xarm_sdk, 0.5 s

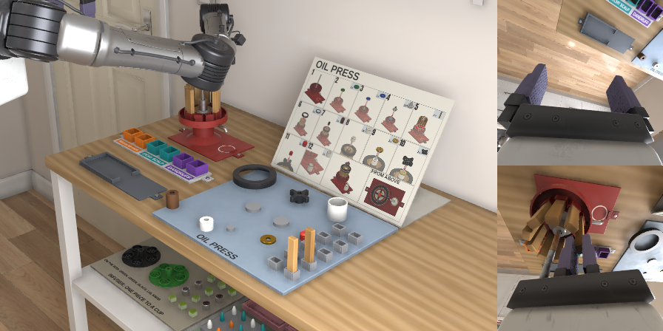R 636 -275 180, 0 1 -100, -4 -100 -1, 11. L 379 -30 387, 0 0 -100, -12 -99 0, 94. Base. Camera -989 -1202 837, 80 41 -44, 46 -89 1
right.set_servo_cartesian([635.5, -275.4, 179.7, -179.7, -0.2, -2.2])
right.set_gripper_position(98)
left.set_servo_cartesian([378.6, -30.4, 387.4, -179.8, -0.1, -6.9])
left.set_gripper_position(850)
base.move(0.0, 0.0, 0.0)

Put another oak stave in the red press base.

right.set_servo_cartesian([635.4, -275.3, 174.1, -179.7, -0.3, -2.3])
right.set_gripper_position(234)
left.set_servo_cartesian([378.4, -30.2, 387.3, -179.8, -0.1, -6.9])
base.move(0.0, 0.2, 0.0)
